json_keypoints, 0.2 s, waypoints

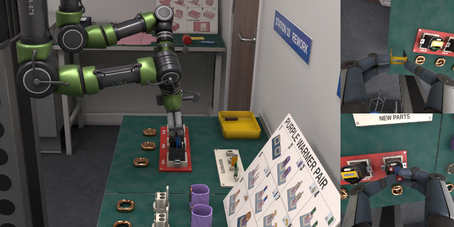R 431 -108 104, 14 -10 -98, 0 -99 10, 3, tips 0 -9 129, 12 10 130, -12 11 130. L 395 247 155, 5 -3 -100, 5 -100 3, 26, tips 0 22 130, 12 -21 131, -12 -21 130. Base. Camera 410 -1378 706, 0 92 -39, 100 1 1
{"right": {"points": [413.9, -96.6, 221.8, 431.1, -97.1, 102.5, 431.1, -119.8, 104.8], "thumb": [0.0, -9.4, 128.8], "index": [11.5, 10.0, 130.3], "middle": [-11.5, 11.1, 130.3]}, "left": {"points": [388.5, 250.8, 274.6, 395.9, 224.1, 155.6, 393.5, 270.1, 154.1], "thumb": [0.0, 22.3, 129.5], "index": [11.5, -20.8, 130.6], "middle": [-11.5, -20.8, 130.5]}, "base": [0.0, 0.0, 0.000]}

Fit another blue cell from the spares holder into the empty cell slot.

{"right": {"points": [412.7, -95.9, 204.2, 431.5, -98.2, 85.3, 431.6, -118.1, 87.4], "thumb": [0.0, -4.9, 126.1], "index": [11.5, 7.4, 128.6], "middle": [-11.5, 7.2, 128.5]}, "left": {"points": [389.1, 250.2, 273.8, 395.8, 230.9, 154.5, 394.3, 262.4, 153.4], "thumb": [0.0, -0.9, 114.4], "index": [11.5, -1.0, 118.9], "middle": [-11.5, -1.8, 120.4]}, "base": [-0.4, 0.0, 0.000]}
